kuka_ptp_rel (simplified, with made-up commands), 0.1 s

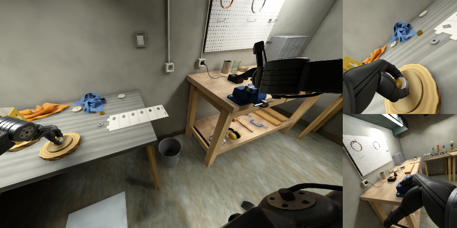R joints 30 135 -18 139 -126 62 -14, 424 -440 1135, 87 -3 -49, 1 -100 8, 81, tips 13 -10 103, 18 89 104, 3 90 105, -11 90 102, -24 88 86. L joints 81 51 -83 77 62 -56 40, 662 330 852, 2 -2 -100, -99 -13 -2, 30, tips 14 -20 104, 17 -60 105, 3 -64 105, -11 -58 102, -23 -58 91. Torso joints 609. Base. Head -22 38. Camera 133 -33 1292, 72 -30 -62, -38 -92 0

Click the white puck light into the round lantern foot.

L: PTP_REL {A1 0.01, A2 0.00, A3 0.01, A4 0.06, A5 -0.03, A6 -0.05, A7 0.05}
L: GRIP(16.7)
L: SET_thumb({thumb_x -0.5, thumb_y 14.1, thumb_z 5.0})
L: SET_index({index_x 0.1, index_y -8.0, index_z 2.0})
L: SET_middle({middle_x -0.1, middle_y -5.5, middle_z 1.1})
L: SET_ring({ring_x -0.5, ring_y -2.0, ring_z 0.5})
